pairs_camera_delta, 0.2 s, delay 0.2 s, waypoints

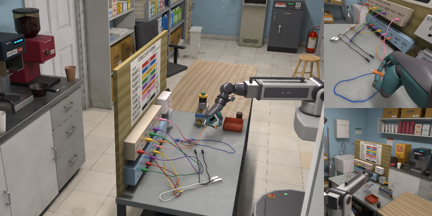R 288 112 2103, 16 99 6, -95 17 -26, 0, tips 17 37 104, 20 57 102, 7 32 71, -8 28 65, -17 31 57. Base. Camera 1028, 2 -92 -40

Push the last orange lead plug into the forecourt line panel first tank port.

position x=-16 y=-12 z=+6 rotation rx=-0.1 ry=+7.8 rz=+3.4 thumb thumb_x=+3 thumb_y=+19 thumb_z=-13 index index_x=+3 index_y=-13 index_z=-10 middle middle_x=+0 middle_y=+0 middle_z=+1 ring ring_x=+0 ring_y=+0 ring_z=-1 little little_x=+1 little_y=+0 little_z=+1 | base forward=+0 left=+0 turn_left=+0.0
